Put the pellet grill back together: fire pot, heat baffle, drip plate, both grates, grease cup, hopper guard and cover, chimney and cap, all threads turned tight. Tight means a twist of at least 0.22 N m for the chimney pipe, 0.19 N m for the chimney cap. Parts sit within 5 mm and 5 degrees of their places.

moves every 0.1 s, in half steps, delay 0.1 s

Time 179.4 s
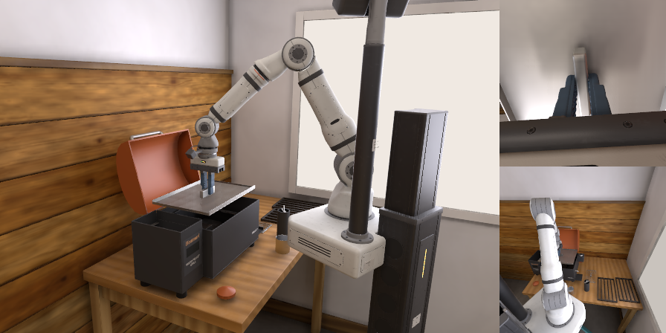C514 R465601557500600500410500543014e535483550

R496534495
R498532494
R501530498
R502528501
R502528501
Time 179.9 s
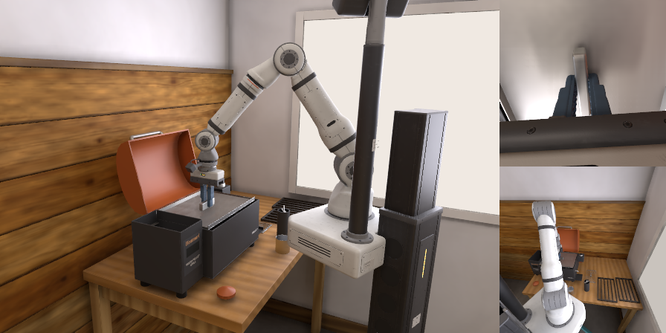C514 R464612556499600500410499544014e529487550

R501528502
R500530500
R502530499
R502532499
R502528499
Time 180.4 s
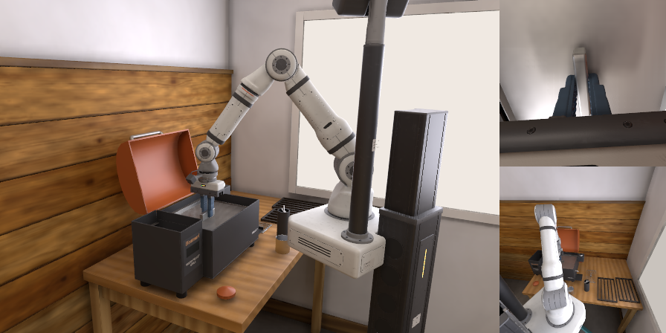C514 R464622556499600500410499544014e523491551

R502524499
R500510500
hold
R500498500
hold
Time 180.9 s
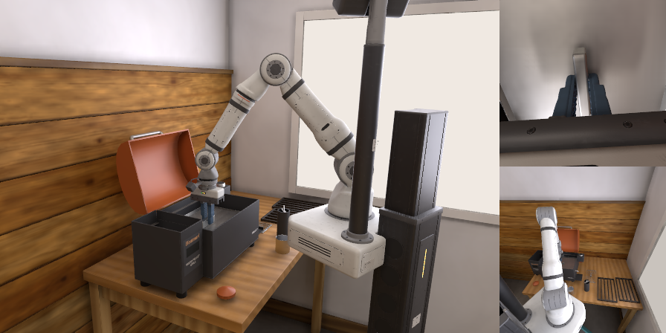C514 R464627556500600500410500544014e520493551

R500502500501500502520
hold
hold
hold
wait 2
R502496499
